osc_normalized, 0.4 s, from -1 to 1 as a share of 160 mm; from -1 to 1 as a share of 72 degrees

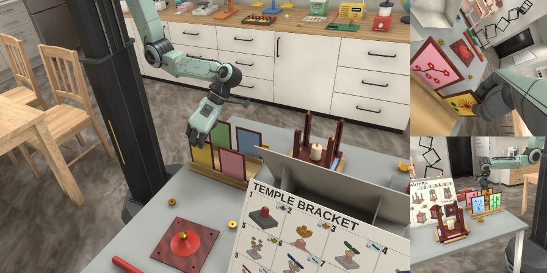R 413 -225 143, -37 5 -93, -14 -99 0, 0, tips 20 45 148, 31 64 150, 8 64 149, -13 48 75. Base. Camera 875 -981 824, -40 69 -60, 90 42 -11

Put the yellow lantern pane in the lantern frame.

[0.000, 0.000, 0.042, 0.000, 0.000, 0.000, 1.00, 0.000, 0.010, -0.002, 0.000, 0.000, 0.000, 0.000, 0.000, 0.000, 0.000, 0.007, -0.024, 0.000, 0.000, 0.000]
